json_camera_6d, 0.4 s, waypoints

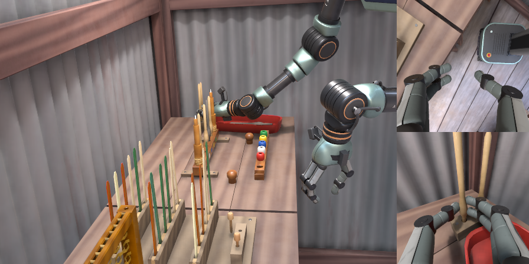R 14 -83 1764, -74 2 68, 64 -31 70, 8, tips 0 -13 145, 12 11 147, -12 14 146. L 287 135 1031, -1 84 54, 93 -18 31, 41, tips 0 30 146, 12 -28 147, -12 -28 146. Base. Camera 613, -7 -93 -35
{"right": {"position": [0.014, -0.083, 1.764], "rotation": [-0.227, -0.950, -0.214, 0.638, -0.311, 0.704], "gripper": 0.008, "thumb": [0.000, -0.013, 0.145], "index": [0.012, 0.011, 0.147], "middle": [-0.012, 0.014, 0.146]}, "left": {"position": [0.287, 0.135, 1.031], "rotation": [-0.359, -0.503, 0.786, 0.933, -0.182, 0.310], "gripper": 0.041, "thumb": [0.000, 0.030, 0.146], "index": [0.012, -0.028, 0.147], "middle": [-0.012, -0.028, 0.146]}, "base": [0.000, 0.000, 0.000]}

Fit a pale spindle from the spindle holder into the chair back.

{"right": {"position": [0.012, -0.119, 1.750], "rotation": [-0.226, -0.950, -0.214, 0.638, -0.311, 0.704], "gripper": 0.000, "thumb": [0.000, 0.005, 0.136], "index": [0.012, -0.003, 0.140], "middle": [-0.012, 0.000, 0.140]}, "left": {"position": [0.287, 0.135, 1.032], "rotation": [-0.360, -0.504, 0.785, 0.933, -0.182, 0.310], "gripper": 0.041, "thumb": [0.000, 0.030, 0.146], "index": [0.012, -0.029, 0.147], "middle": [-0.012, -0.029, 0.146]}, "base": [0.000, 0.000, 0.000]}
